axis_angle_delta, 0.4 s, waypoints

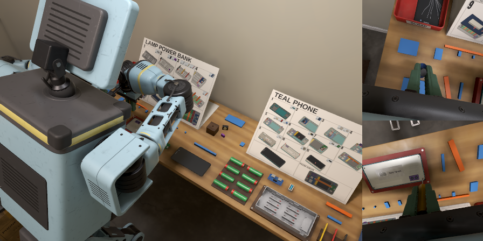R 417 118 101, 0 1 -100, -4 100 1, 13. L 434 318 86, 43 0 -90, 0 -100 0, 10. Base. Camera -218 -632 1075, 54 40 -75, 59 -81 -1

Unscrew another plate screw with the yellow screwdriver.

right position: -1.2 -0.1 0.2; rotation: 0.00 0.01 -1.00 51.1; gripper: 0.0
left position: 0.0 0.0 0.1; gripper: 0.0
base: 0.0 0.0 0.0
